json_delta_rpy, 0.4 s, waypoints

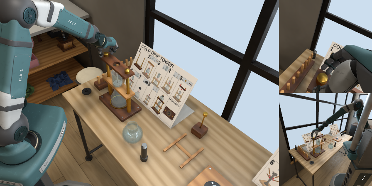R 199 584 313, -26 23 -94, 66 75 0, 43, tips 14 15 124, 21 73 126, 4 73 125. Base. Camera 529 -365 993, -12 71 -70, 99 17 0

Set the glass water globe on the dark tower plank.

{"arm": {"position": {"x": -0.6, "y": -0.8, "z": 9.3}, "grip": 0.67, "thumb": {"thumb_x": 0.4, "thumb_y": -12.1, "thumb_z": -0.2}, "index": {"index_x": -0.3, "index_y": 17.3, "index_z": -0.6}, "middle": {"middle_x": 0.0, "middle_y": 17.3, "middle_z": 0.0}}}
